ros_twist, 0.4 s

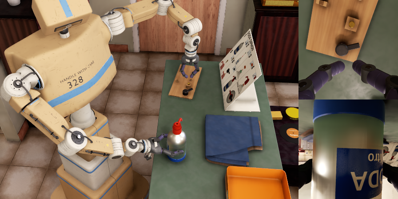R 483 134 81, 51 79 -34, -84 54 0, 79, tips 0 -49 145, 0 46 146. L 298 540 133, -1 0 -100, 78 63 -1, 10, tips 0 14 147, 0 -12 147. Base. Camera 1022 -728 1326, -45 57 -69, 80 60 -4

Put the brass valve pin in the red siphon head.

right_twist: {linear: {x: 0.000, y: 0.000, z: 0.000}, angular: {x: 0.00, y: 0.00, z: 0.00}}
right_gripper: {position: 0.064}
right_thumb: {thumb_x: 0.000, thumb_y: 0.000, thumb_z: 0.000}
right_index: {index_x: 0.000, index_y: 0.000, index_z: 0.000}
left_twist: {linear: {x: -0.048, y: 0.087, z: -0.111}, angular: {x: 0.00, y: -0.02, z: 0.75}}
left_gripper: {position: 0.017}
left_thumb: {thumb_x: 0.000, thumb_y: 0.000, thumb_z: 0.000}
left_index: {index_x: 0.000, index_y: 0.000, index_z: 0.000}
cmd_vel: {linear: {x: 0.000, y: 0.000}, angular: {z: 0.000}}
